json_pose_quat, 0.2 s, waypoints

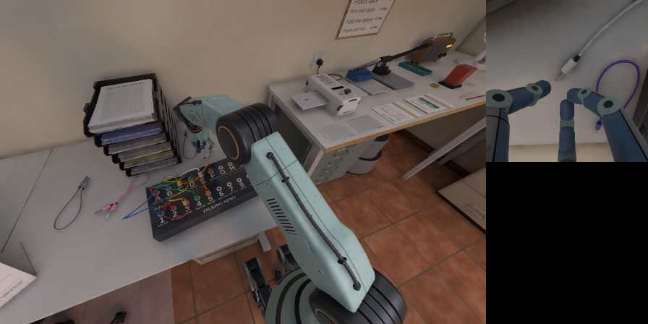R 650 173 809, 23 -10 -97, 66 75 8, 16, tips 0 -30 147, 7 4 147, -8 5 147. Base. Camera 54 184 1394, 58 -21 -79, -34 -94 0
{"arm": {"position": [0.650, 0.173, 0.809], "rotation": [0.128, 0.357, 0.925, -0.006], "gripper": 0.016, "thumb": [0.000, -0.030, 0.147], "index": [0.007, 0.004, 0.147], "middle": [-0.008, 0.005, 0.147]}, "base": [0.000, 0.000, 0.000]}

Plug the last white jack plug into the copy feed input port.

{"arm": {"position": [0.644, 0.186, 0.779], "rotation": [0.128, 0.361, 0.924, -0.006], "thumb": [0.000, -0.031, 0.147], "middle": [-0.007, 0.004, 0.146]}}
